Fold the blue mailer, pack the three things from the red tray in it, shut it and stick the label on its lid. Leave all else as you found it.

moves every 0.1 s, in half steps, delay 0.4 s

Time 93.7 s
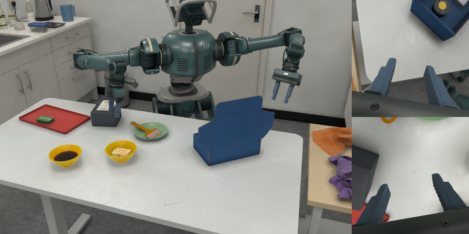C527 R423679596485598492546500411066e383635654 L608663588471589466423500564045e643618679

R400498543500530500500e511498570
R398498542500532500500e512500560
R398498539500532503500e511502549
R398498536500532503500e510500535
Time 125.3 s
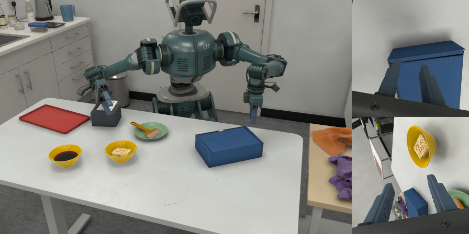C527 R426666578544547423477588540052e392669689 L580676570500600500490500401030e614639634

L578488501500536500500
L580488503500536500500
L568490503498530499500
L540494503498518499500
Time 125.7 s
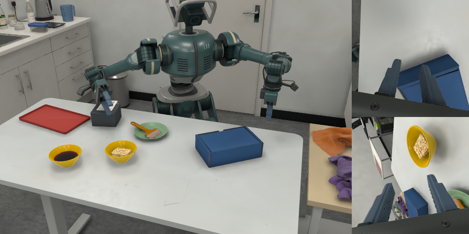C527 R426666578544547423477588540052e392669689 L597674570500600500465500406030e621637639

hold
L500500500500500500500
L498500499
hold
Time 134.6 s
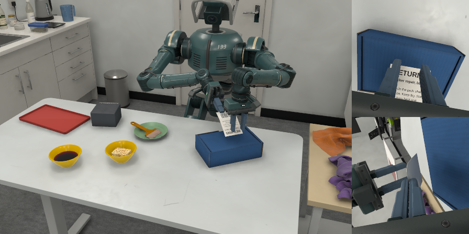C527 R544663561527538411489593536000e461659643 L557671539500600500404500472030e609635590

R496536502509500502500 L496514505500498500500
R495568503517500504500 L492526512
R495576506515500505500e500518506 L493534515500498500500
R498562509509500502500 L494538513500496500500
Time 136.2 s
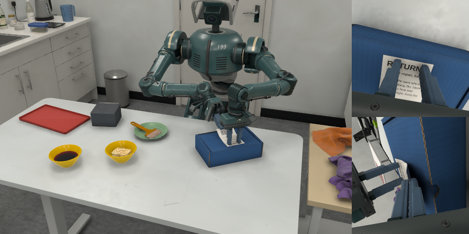C527 R543684563526546415486589544000e463666645 L555688543500600499405500469030e612644591

hold
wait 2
R497496510
R488480535
R476464556503500500540 L500504500
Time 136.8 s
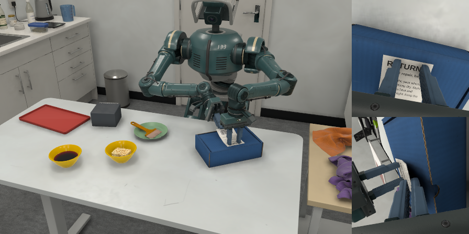C527 R543683563526546415486589544010e463667645 L555688543500600499405500469030e612644591

R466452558503496500540e450476518 L500490503
R452452546500494500540e439468524 L497478513
R434458528499490502536 L491478532
R421472512500486500500 L487498539
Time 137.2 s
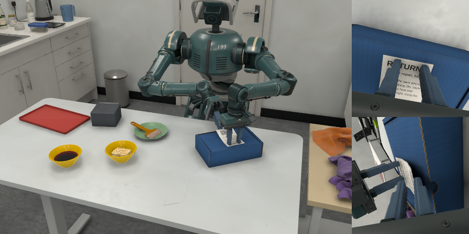C527 R542682567526546415486589544012e461667646 L555688543500600499405500469030e612644591

R415478501500482500500 L489524528
R413482499500482500500e427462561 L495532512
R412482498500484500500e432458563 L500520503
R412484498500484500500e441454563 L502504501
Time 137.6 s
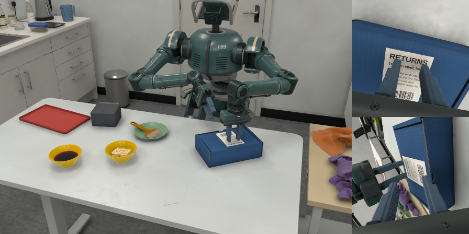C527 R532672577530547417484588544042e448661651 L554685546500600499405500469030e613643591

R413486497500484500500 L500488503
R426486497500486500500 L497476513
R460490500 L490478531
L489498541
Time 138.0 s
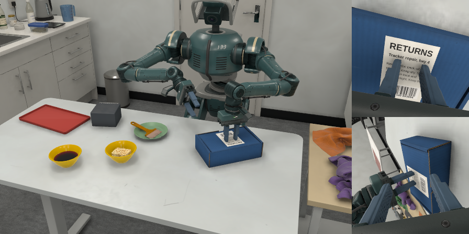C527 R514668577540547421478588542060e432654664 L553688550500600499405499470030e614645591

L493522526
L497532510
L497522503
L499502502
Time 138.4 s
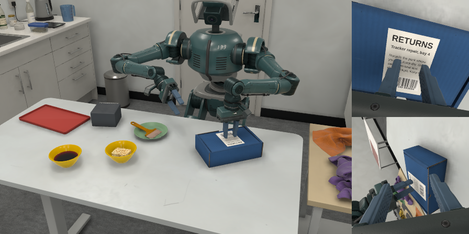C527 R499665577547546425475589539060e425647674 L552685553500600500405500470030e615644591

L499486504
L497474513
L490476531
L487498539
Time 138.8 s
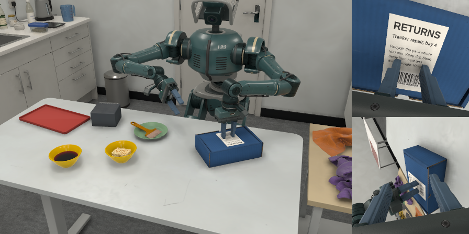C527 R499665577547547425475588539060e425647674 L551689556500600499405500469030e616646592

L491524529
L498534511
hold
L503490500500500500530
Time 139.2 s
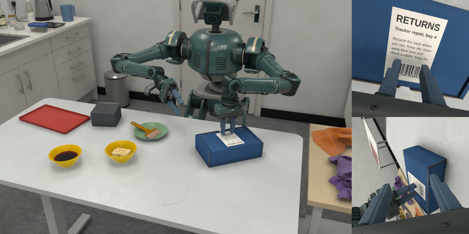C527 R499665577547547425475588539060e425647674 L550685560500600499405500469030e616645591

L508450499
L526418501e518448500
L558422503e547444509
Re501500498 L584442504e571450522
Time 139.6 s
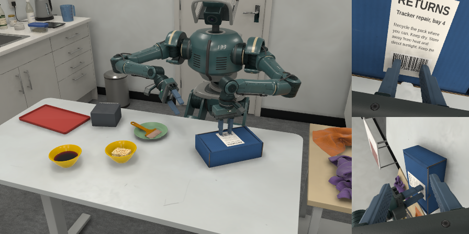C527 R500665577547547425475588539060e425647674 L549689564500600499405500470030e617647592

L598456503e577464530
L600458504e578478535
L601460505e571488537
L601460505e570490542
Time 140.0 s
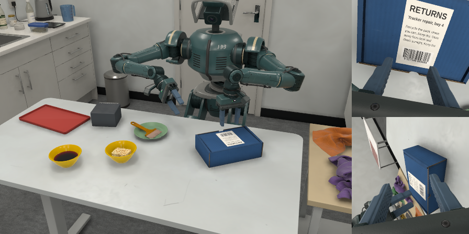C527 R499665577547547425475588539060e425647674 L555676564500600499405500469059e622639593

L603462507
L585466505
L548480502
L513494500500500497500
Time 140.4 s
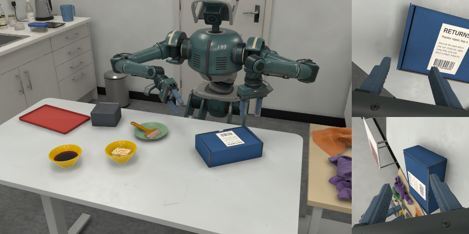C527 R499665577547547425475588539060e425647674 L575667565499600500405499469060e638633600

hold
hold
hold
hold
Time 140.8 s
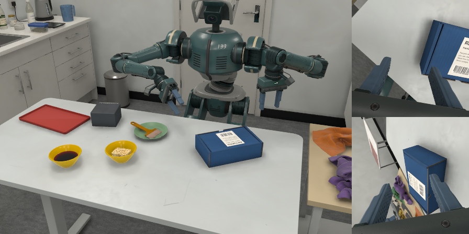C527 R500665577547547425475588539060e425647674 L592660566499600500405499469060e649632607

hold
hold
hold
hold
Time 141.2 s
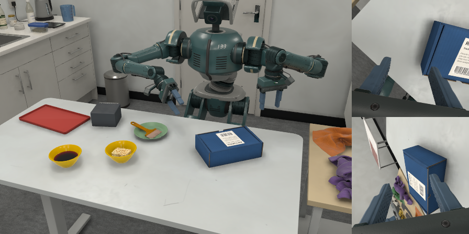C527 R499665577547547425475588539060e425647674 L592660566500600500405500469060e648632607

hold
hold
hold
hold
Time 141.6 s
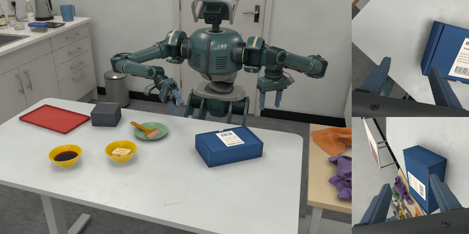C527 R499665577547547425475588539060e425647674 L592660566500600500405500469060e648632607

hold
hold
hold
hold
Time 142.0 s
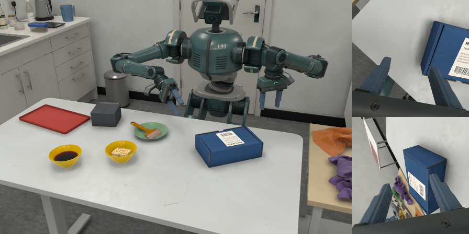C527 R499665577547547425475588539060e425647674 L592660566500600500405500469060e648632607

done
